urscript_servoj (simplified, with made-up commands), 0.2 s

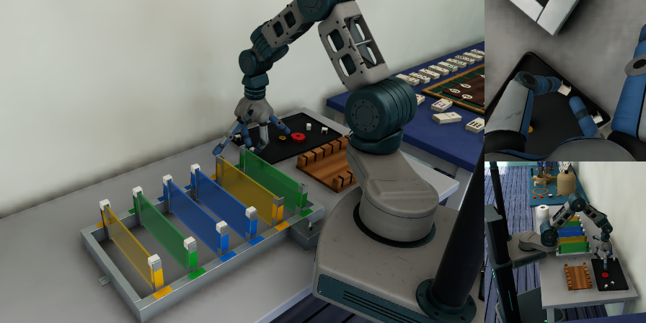R joints 56 -36 35 106 0 39 9, 517 -267 28, 0 0 -100, 88 -47 0, 27, tips 0 -23 157, 124 0 138, 0 23 157, -124 0 138. Torso joints 585. Base. Camera 1 741 692, 40 -74 -54, -87 -49 2
servoj([0.9722, -0.6324, 0.6094, 1.8575, 0.0034, 0.6782, 0.1501])
rq_move(212)
set_thumb([0.000, -0.023, 0.157])
set_index([0.124, 0.000, 0.138])
set_middle([0.000, 0.023, 0.157])
set_ring([-0.124, 0.000, 0.138])
set_torso([0.585])
set_base([0.000, 0.000, 0.0000])

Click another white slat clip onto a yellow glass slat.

servoj([0.9641, -0.6216, 0.6315, 1.8308, 0.0037, 0.6823, 0.1471])
rq_move(222)
set_thumb([0.000, -0.018, 0.157])
set_middle([0.000, 0.018, 0.157])
set_ring([-0.124, 0.000, 0.137])
set_base([0.000, 0.000, 0.0003])
